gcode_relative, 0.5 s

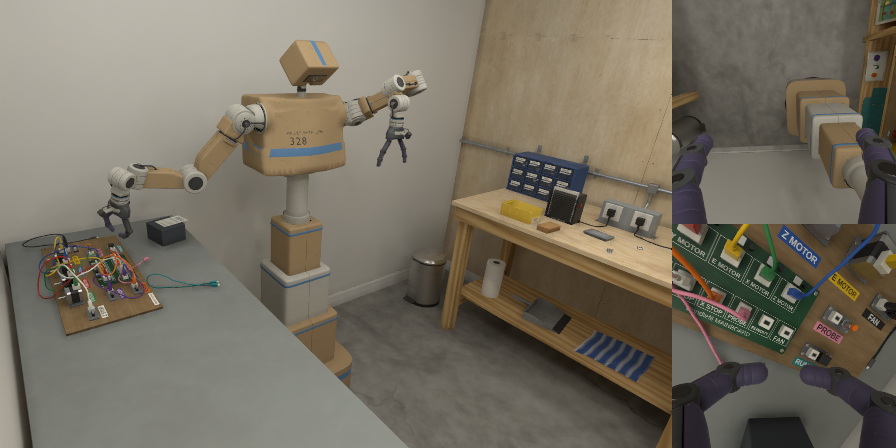R -53 -747 123, -28 -13 -95, -83 -47 31, 25, tips 0 -21 130, 0 21 131. L 313 262 379, 0 0 -100, 0 -100 0, 126, tips 0 75 146, 0 -74 147. Base. Camera 1572 -1012 814, -72 57 -38, 60 80 6

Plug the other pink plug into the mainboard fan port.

T1 G91 G1 X19.4 Y69.2 Z-64.8 A20.0 B-3.4 C11.8 S25.7
